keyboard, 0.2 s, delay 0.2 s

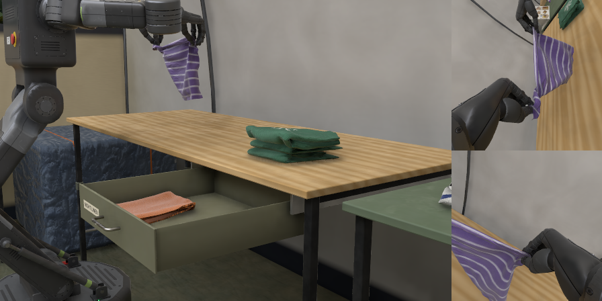R -115 -59 1900, 17 88 44, 69 -43 58, 0, tips 14 43 124, 22 51 126, 3 48 126, -13 47 122, -28 49 110. L -281 -59 2141, 38 87 32, -87 22 44, 0, tips 15 -42 124, 23 -53 126, 4 -45 124, -13 -47 122, -28 -49 109. Base. Camera 1062, 0 18 98, 100 0 0

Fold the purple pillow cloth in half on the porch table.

R> a12 f10 s7 k2 j2 L> a12 f10 s9 k1 j1
